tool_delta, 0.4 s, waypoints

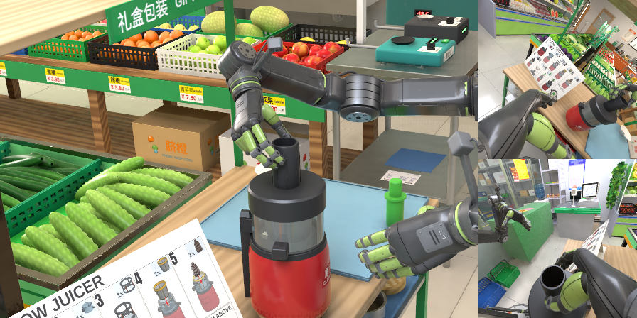R 48 561 1311, 58 76 -30, -46 0 -89, 53, tips 15 12 125, 24 81 126, 6 80 126, -10 40 66, -22 39 59. L 202 558 992, -8 45 89, 91 -32 24, 96, tips 15 12 123, 21 -106 124, 4 -106 125, -13 -107 122, -28 -104 102. Base. Camera 905, -2 40 92, 100 6 0

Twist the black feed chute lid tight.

R500500500495501506494t500498500i500491500m500492500r500500500l500500500 L500500500500500500500t500500500i500500500m500500500 B500500500
